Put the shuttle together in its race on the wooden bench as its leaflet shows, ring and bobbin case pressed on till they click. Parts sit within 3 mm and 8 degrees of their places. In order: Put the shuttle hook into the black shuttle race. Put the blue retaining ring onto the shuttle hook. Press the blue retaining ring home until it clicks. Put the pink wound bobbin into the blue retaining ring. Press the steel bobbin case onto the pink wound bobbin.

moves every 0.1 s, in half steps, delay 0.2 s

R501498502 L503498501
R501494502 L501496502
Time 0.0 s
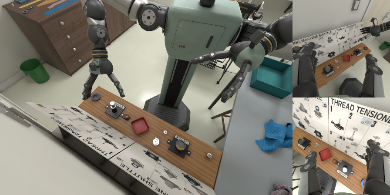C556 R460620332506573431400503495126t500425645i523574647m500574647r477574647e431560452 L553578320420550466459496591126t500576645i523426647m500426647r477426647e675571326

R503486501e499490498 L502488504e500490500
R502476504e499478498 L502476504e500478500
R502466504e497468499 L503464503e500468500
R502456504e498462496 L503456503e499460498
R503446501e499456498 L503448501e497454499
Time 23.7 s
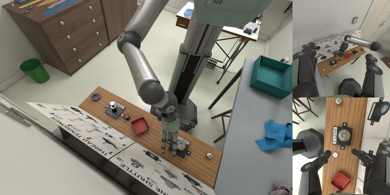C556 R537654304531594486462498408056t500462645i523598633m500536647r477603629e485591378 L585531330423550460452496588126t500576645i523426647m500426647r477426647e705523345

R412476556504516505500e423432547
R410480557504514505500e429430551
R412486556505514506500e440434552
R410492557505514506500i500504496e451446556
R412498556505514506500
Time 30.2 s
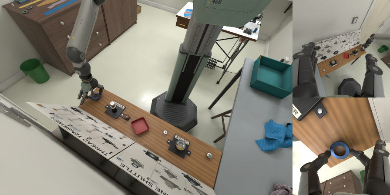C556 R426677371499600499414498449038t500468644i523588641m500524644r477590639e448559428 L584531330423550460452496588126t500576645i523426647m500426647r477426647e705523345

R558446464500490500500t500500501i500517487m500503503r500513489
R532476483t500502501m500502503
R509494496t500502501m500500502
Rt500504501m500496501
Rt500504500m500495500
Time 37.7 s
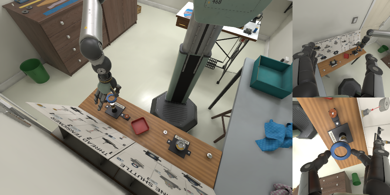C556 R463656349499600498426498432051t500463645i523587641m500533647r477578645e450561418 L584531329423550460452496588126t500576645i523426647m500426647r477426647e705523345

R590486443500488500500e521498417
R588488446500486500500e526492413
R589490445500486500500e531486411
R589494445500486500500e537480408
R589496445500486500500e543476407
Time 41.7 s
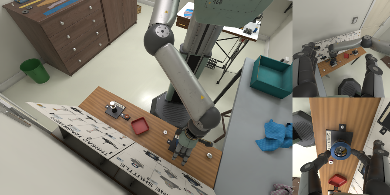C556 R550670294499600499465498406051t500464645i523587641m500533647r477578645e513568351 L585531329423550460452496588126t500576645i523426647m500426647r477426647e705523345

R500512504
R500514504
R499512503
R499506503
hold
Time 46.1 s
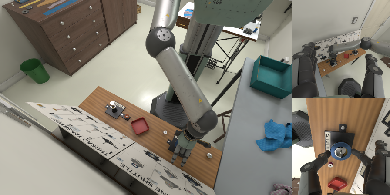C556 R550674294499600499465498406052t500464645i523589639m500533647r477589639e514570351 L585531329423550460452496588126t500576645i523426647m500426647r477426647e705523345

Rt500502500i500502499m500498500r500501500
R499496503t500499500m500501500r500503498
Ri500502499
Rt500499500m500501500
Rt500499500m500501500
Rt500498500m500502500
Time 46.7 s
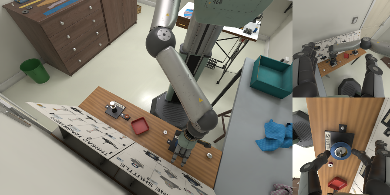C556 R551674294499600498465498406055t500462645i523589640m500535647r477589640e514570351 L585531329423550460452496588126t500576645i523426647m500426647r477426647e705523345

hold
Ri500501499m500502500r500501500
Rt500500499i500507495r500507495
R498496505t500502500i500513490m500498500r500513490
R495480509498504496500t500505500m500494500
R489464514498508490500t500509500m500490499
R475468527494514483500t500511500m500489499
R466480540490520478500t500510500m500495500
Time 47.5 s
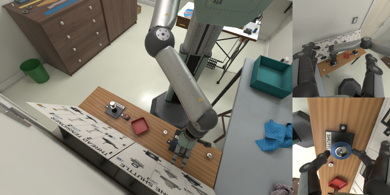C556 R550672295500600498464498407055t500462645i523600632m500535647r477600631e512570351 L585531329423550460452496588126t500576645i523426647m500426647r477426647e705523345

R460490547489522476500t500505500m500496500
R463496548488522475500t500501500m500499500
R465504547486522475500t500507498i500498502m500487497r500498502
R465508547485522476500t500501500i500501499m500499500r500500499
R466510546485522476500t500506499i500499500m500493499r500499501
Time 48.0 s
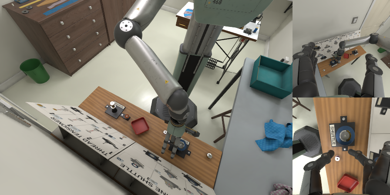C556 R542667304518598488448499414035t500472645i523602630m500526646r477603629e484572366 L585531330423550460452496588126t500576645i523426647m500426647r477426647e705523345

R466514546485522478500t500499501i500501499m500505502r500501499
R469518543484522479500i500503497r500503497
R471520538483520482500i500504496m500504501r500502498e458506577
R479518530487516486500r500502498
R488512521491510491500
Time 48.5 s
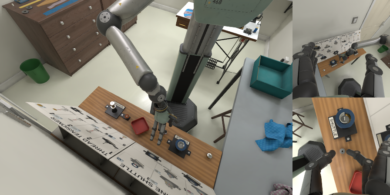C556 R533671315533589469431500427029t500476645i523600631m500522647r477601631e465577391 L585531330423550460452496588126t500576645i523426647m500426647r477426647e705523345

R494506511495506494500i500502498
hold
hold
hold
hold
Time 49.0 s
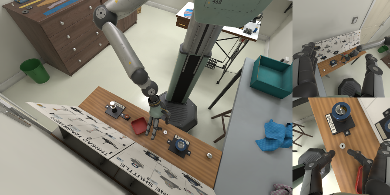C556 R530673320536584459425500434031t500475645i523599632m500524647r477601631e460577400 L585531330423550460452496588126t500576645i523426647m500426647r477426647e705523345

hold
hold
R501500502
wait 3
R508516490
R515534480
R515538480
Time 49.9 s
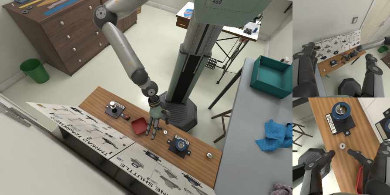C556 R530675319537584459425500434031t500475645i523599632m500524647r477601631e461578399 L585531330423550460452496588126t500576645i523426647m500426647r477426647e705523345

R509530485
R504524494
R503522501498500501500
R500514504
hold
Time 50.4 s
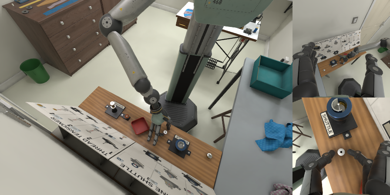C556 R533683315536584459425500434031t500475645i523599632m500524647r477601631e466583396 L585531329423550460452496588126t500576645i523426647m500426647r477426647e705523345

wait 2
R500500500
Rt500501500m500498500r500502498
R502500499t500505500m500495500
hold
Rt500505500m500495500
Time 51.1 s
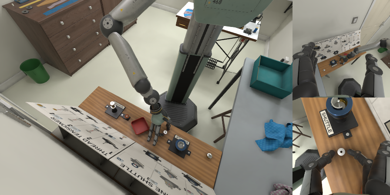C556 R533684315537584459425500434031t500475645i523599632m500523647r477601631e466584396 L585531330423550460452496588126t500576645i523426647m500426647r477426647e705523345

Rt500505500m500495500
Rt500505500m500495500
R498502501t500505500m500495500
Rt500505500m500495500
Rt500502499m500497499
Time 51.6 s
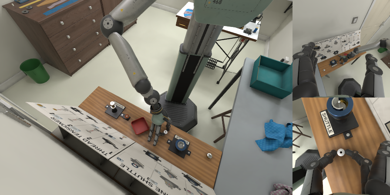C556 R533684315537584459425500433018t500480645i523599632m500516647r477600632e466584396 L585531330423550460452496588126t500576645i523426647m500426647r477426647e705523345

Rt500504498i500501499m500494497r500500499
R497500499i500499501r500498502
R498490501t500506499i500498502m500493498r500497502
R499476498i500498501m500494498r500498501
R510454489t500505499m500495499
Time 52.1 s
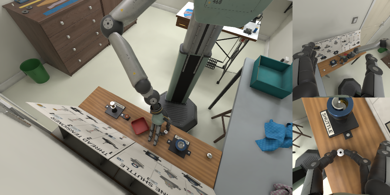C556 R533684315537584459425500434015t500481645i523597634m500514646r477597634e466584396 L585531329423550460452496588126t500576645i523426647m500426647r477426647e705523345

R520438477i500499501m500494498r500496503e500478476
R534434460i500496503r500495503e511478457
R545440446t500504499
R550452442i500499501
R546464443i500499500
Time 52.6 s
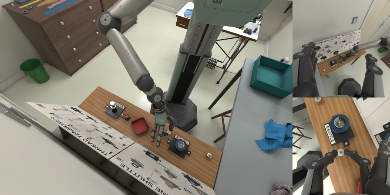C556 R537672310536584459425500434015t500482645i523595635m500515647r477593637e466580392 L585531330423550460452496588126t500576645i523426647m500426647r477426647e705523345

R538476454
R529490467i500501499
R517504483i500499501
R505514496
R499518503
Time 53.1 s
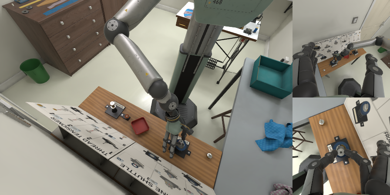C556 R548664296536584459425500434015t500482645i523592637m500515647r477590638e474580380 L585531329423550460452496588126t500576645i523426647m500426647r477426647e705523345

R499518503
R501510502
R501502502i500501499
hold
hold
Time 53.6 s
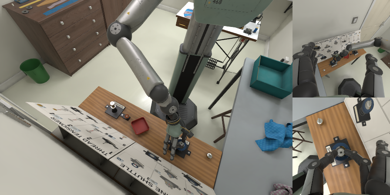C556 R549668295536584459425500434015t500482645i523591638m500515647r477590638e477582379 L585531330423550460452496588126t500576645i523426647m500426647r477426647e705523345

R503500501i500499500
R505504502
hold
hold
R501498502
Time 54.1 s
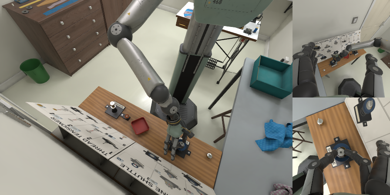C556 R550669295536584459425500434015t500482645i523590638m500515647r477590638e477582379 L585531329423550460452496588126t500576645i523426647m500426647r477426647e705523345

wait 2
R499502503
R502504504
R502508504
R499510503e506500493
R499508503
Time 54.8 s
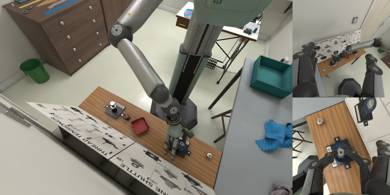C556 R550670295536584459425500434015t500482645i523590638m500515647r477590638e477583379 L585531329423550460452496588126t500576645i523426647m500426647r477426647e705523345

hold
hold
Rt500502499m500497499
R501500502t500499500m500499500
Rm500501500
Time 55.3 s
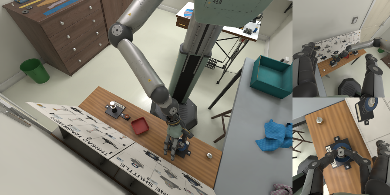C556 R550671295537584459425500434015t500482645i523590638m500515647r477590638e478583379 L585531330423550460452496588126t500576645i523426647m500426647r477426647e705523345

hold
Rt500498500m500501499
Rt500497500
Rt500493500i500501500m500505499r500501500
Rt500491500i500506496m500506500r500506496
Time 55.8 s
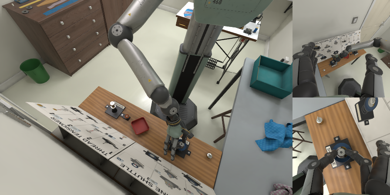C556 R550671295536584459425500434018t500482645i523590638m500517647r477590638e478583379 L585531329423550460452496588126t500576645i523426647m500426647r477426647e705523345

Rt500491500i500509494m500505500r500508494
Ri500509493m500502500r500509493
Ri500506495r500507495
Rt500502500i500504497
Rt500504500r500502499
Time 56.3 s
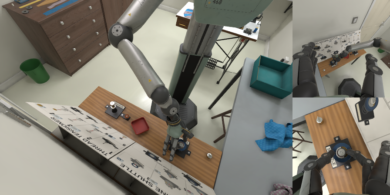C556 R550671295536584459425500434032t500473645i523599632m500522646r477599632e478583379 L585531329423550460452496588126t500576645i523426647m500426647r477426647e705523345

hold
hold
R515480500m500497500r500501499
R536466497t500505500m500493500
R567472493500500496500t500508500m500490500
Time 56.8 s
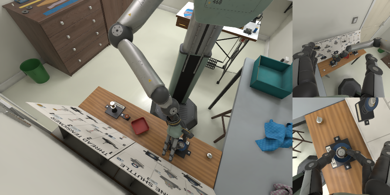C556 R550671295536584459425500434029t500476645i523602629m500522646r477601631e478583379 L585531329423550460452496588126t500576645i523426647m500426647r477426647e705523345

R593492492500498496500t500510500m500495500e556536478
R600508491500498496500t500504500m500495500e570554485
R590516494500498496500t500504500e568546486
R569518497500500496500t500505498m500490496
R546516499t500517492i500497503m500474486r500499501
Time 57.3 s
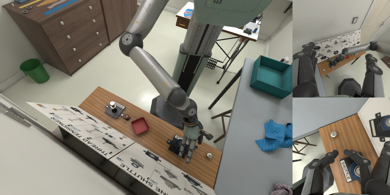C556 R571668293540583460426503433012t500484645i523602629m500513647r477601631e488589374 L585531329423550460452496588126t500576645i523426647m500426647r477426647e705523345

R522510501499500498500t500501501i500500499m500501501r500502498e523516498
R505502502t500504499i500499500m500495499r500501499
Rt500499501i500494505m500502502r500495504
Rt500498501i500502499m500506502r500503497
Rr500504496
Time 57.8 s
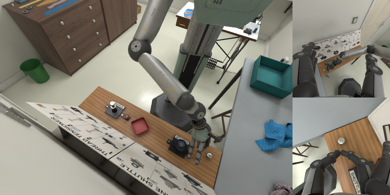C556 R580671292541582460426504433000t500489643i523601630m500504644r477600632e497594373 L585531329423550460452496588126t500576645i523426647m500426647r477426647e705523345

Rr500507494
R506504495500498500500t500499501m500503501r500503498
R518512483500496500500r500504496
R527518472500494500500r500502498
R530520469500494500500
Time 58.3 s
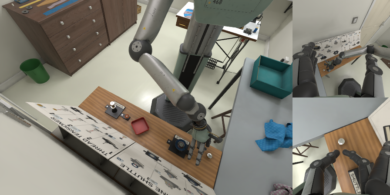C556 R581673290542582461427504432007t500487645i523602629m500511646r477601631e500594371 L585531330423550460452496588126t500576645i523426647m500426647r477426647e705523345

R526522475
R515520484498498501500
R506518493
R500518500
R500516504
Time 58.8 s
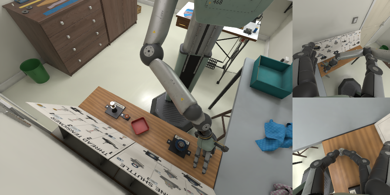C556 R587678284543582462430504429007t500487645i523602629m500511646r477603629e509595367 L585531329423550460452496588126t500576645i523426647m500426647r477426647e705523345

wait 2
Rm500501501
hold
Rt500504500m500498501
Rt500505500m500497501
Rt500505500m500497501
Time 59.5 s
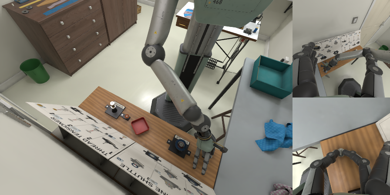C556 R587680284543582461429504429006t500487645i523602629m500511646r477603629e511596367 L585531330423550460452496588126t500576645i523426647m500426647r477426647e705523345

Rt500500499m500496500
Rt500500499m500495500
Rt500505498m500497498r500499501
Rt500506498i500497502m500496498r500495504
Ri500496504r500494505
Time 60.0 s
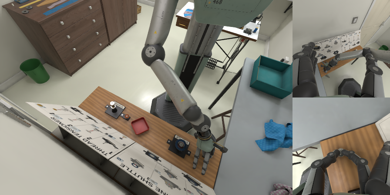C556 R587680284543582461429504429002t500487645i523602629m500508647r477603629e511595367 L585531330423550460452496588126t500576645i523426647m500426647r477426647e705523345

R497496503i500496504r500494505
R497486503r500494505
R486468504500496500500i500498501r500494504
R464450512500492500500e453474498
R440442519500488500500
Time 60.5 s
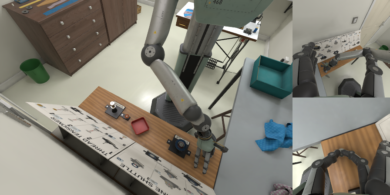C556 R587679284543582462430504429000t500490645i523596635m500508646r477595635e510595367 L585531329423550460452496588126t500576645i523426647m500426647r477426647e705523345

R424446522501486497500
R414454524501484497500
R411458526502482499500
R415464526500484500500e438464518
R418466523500486500500
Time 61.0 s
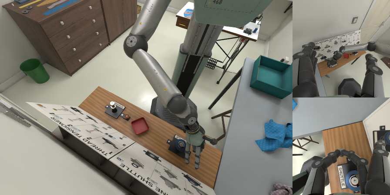C556 R569666289548582467439504421000t500490645i523592638m500508646r477592637e493588370 L585531330423550460452496588126t500576645i523426647m500426647r477426647e705523345

R430474521502488499500
R442484518502490499500
R462496513500492500500
R481510507
R495518504
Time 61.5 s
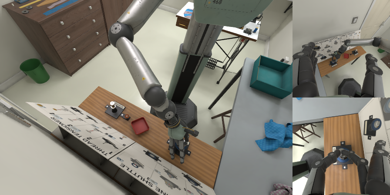C556 R550659294551582473448504415000t500490645i523592638m500508646r477592637e479581376 L585531330423550460452496588126t500576645i523426647m500426647r477426647e705523345

R501520502
R503514501
R501506502
hold
hold
